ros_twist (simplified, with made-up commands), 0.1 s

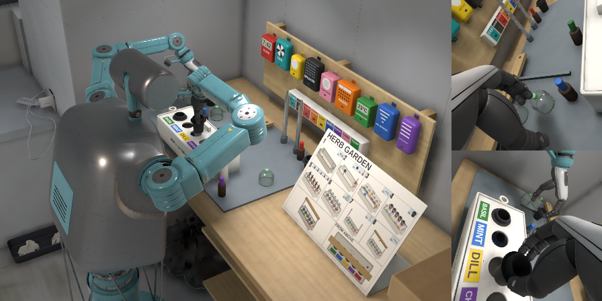R 430 191 171, -1 -1 -100, 50 86 -1, 36, tips 15 20 124, 24 70 125, 6 73 125. L 565 431 115, -1 -1 -100, -69 72 0, 58, tips 15 -10 124, 24 -83 125, 7 -84 125. Base. Camera -351 -1320 1193, 42 71 -57, 86 -50 1

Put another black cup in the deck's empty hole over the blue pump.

right_twist: {linear: {x: -0.002, y: 0.041, z: -0.030}, angular: {x: 0.00, y: 0.00, z: 0.00}}
right_gripper: {position: 0.022}
right_thumb: {thumb_x: 0.000, thumb_y: 0.000, thumb_z: 0.000}
right_index: {index_x: 0.000, index_y: 0.000, index_z: 0.000}
right_middle: {middle_x: 0.000, middle_y: 0.000, middle_z: 0.000}
left_twist: {linear: {x: 0.159, y: 0.117, z: -0.040}, angular: {x: 0.03, y: 0.04, z: 0.56}}
left_gripper: {position: 0.059}
left_thumb: {thumb_x: 0.000, thumb_y: 0.000, thumb_z: 0.000}
left_index: {index_x: 0.000, index_y: 0.000, index_z: 0.000}
left_middle: {middle_x: 0.000, middle_y: 0.000, middle_z: 0.000}
cmd_vel: {linear: {x: 0.000, y: 0.000}, angular: {z: 0.00}}
